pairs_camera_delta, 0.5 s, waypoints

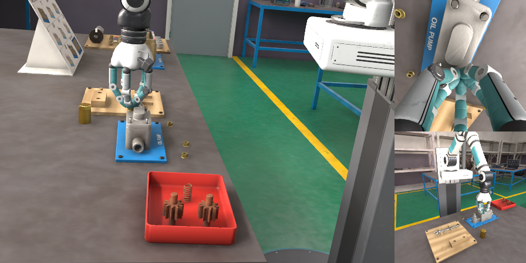R -164 -73 1148, -9 93 35, -89 -23 39, 5, tips 0 -10 145, 10 -4 145, 7 8 145, -5 9 146, -9 -2 147. Camera 441, 9 -93 -35

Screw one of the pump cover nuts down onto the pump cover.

position x=+2 y=+6 z=+1 rotation rx=-5.3 ry=+55.2 rz=+20.6 grip=-5 thumb thumb_x=+0 thumb_y=+7 thumb_z=-4 index index_x=-11 index_y=+5 index_z=-7 middle middle_x=-7 middle_y=-9 middle_z=-7 ring ring_x=+6 ring_y=-11 ring_z=-7 little little_x=+14 little_y=+3 little_z=-8
